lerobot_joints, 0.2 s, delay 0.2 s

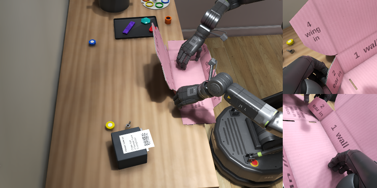R joints 48 36 -55 110 42 -70 24, 478 -83 817, 1 1 -100, 82 58 2, 72, tips 15 2 124, 21 90 126, 5 89 125, -12 91 122, -28 92 108. L joints 63 47 -66 100 59 -58 49, 538 154 849, -10 -30 -95, -99 14 6, 33, tips 15 -23 125, 21 -71 126, 4 -70 126, -13 -71 122, -28 -72 109. Torso joints 257. Base. Camera 783 905 1836, -5 -62 -78, -100 7 0
{"right_j1.pos": 47.9, "right_j2.pos": 35.8, "right_j3.pos": -54.8, "right_j4.pos": 110.2, "right_j5.pos": 41.8, "right_j6.pos": -69.6, "right_j7.pos": 23.9, "right_grip.pos": 75, "right_thumb_x.pos": 14.9, "right_thumb_y.pos": 2.5, "right_thumb_z.pos": 124.3, "right_index_x.pos": 21.2, "right_index_y.pos": 90.1, "right_index_z.pos": 125.6, "right_middle_x.pos": 4.6, "right_middle_y.pos": 89.2, "right_middle_z.pos": 125.4, "right_ring_x.pos": -12.4, "right_ring_y.pos": 91.1, "right_ring_z.pos": 121.8, "right_little_x.pos": -27.6, "right_little_y.pos": 92.4, "right_little_z.pos": 108.1, "left_j1.pos": 63.4, "left_j2.pos": 46.9, "left_j3.pos": -65.6, "left_j4.pos": 99.6, "left_j5.pos": 59.1, "left_j6.pos": -58.4, "left_j7.pos": 48.9, "left_grip.pos": 34, "left_thumb_x.pos": 15.0, "left_thumb_y.pos": -23.1, "left_thumb_z.pos": 124.7, "left_index_x.pos": 20.8, "left_index_y.pos": -71.2, "left_index_z.pos": 125.7, "left_middle_x.pos": 3.6, "left_middle_y.pos": -70.1, "left_middle_z.pos": 125.8, "left_ring_x.pos": -12.8, "left_ring_y.pos": -71.0, "left_ring_z.pos": 121.8, "left_little_x.pos": -27.7, "left_little_y.pos": -72.4, "left_little_z.pos": 108.8, "t1.pos": 257.1, "forward.pos": 0.0, "left.pos": 0.0, "turn_left.pos": 0.0}

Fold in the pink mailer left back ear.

{"right_j1.pos": 46.7, "right_j2.pos": 35.9, "right_j3.pos": -55.3, "right_j4.pos": 109.5, "right_j5.pos": 41.2, "right_j6.pos": -68.9, "right_j7.pos": 24.1, "right_grip.pos": 77, "right_thumb_x.pos": 19.0, "right_thumb_y.pos": 1.2, "right_thumb_z.pos": 124.3, "right_index_x.pos": 21.2, "right_index_y.pos": 89.9, "right_index_z.pos": 125.6, "right_middle_x.pos": 3.6, "right_middle_y.pos": 91.3, "right_middle_z.pos": 126.4, "right_ring_x.pos": -12.5, "right_ring_y.pos": 90.9, "right_ring_z.pos": 121.8, "right_little_x.pos": -27.7, "right_little_y.pos": 92.8, "right_little_z.pos": 107.9, "left_j1.pos": 64.4, "left_j2.pos": 42.5, "left_j3.pos": -69.2, "left_j4.pos": 106.0, "left_j5.pos": 43.7, "left_j6.pos": -61.5, "left_j7.pos": 57.0, "left_grip.pos": 33, "left_thumb_x.pos": 15.1, "left_thumb_y.pos": -23.1, "left_thumb_z.pos": 124.7, "left_index_x.pos": 21.1, "left_index_y.pos": -69.9, "left_index_z.pos": 125.4, "left_middle_x.pos": 3.6, "left_middle_y.pos": -69.9, "left_middle_z.pos": 125.7, "left_ring_x.pos": -12.8, "left_ring_y.pos": -71.2, "left_ring_z.pos": 121.9, "left_little_x.pos": -27.7, "left_little_y.pos": -72.5, "left_little_z.pos": 108.8, "t1.pos": 258.1, "forward.pos": 0.0, "left.pos": 0.0, "turn_left.pos": 0.0}
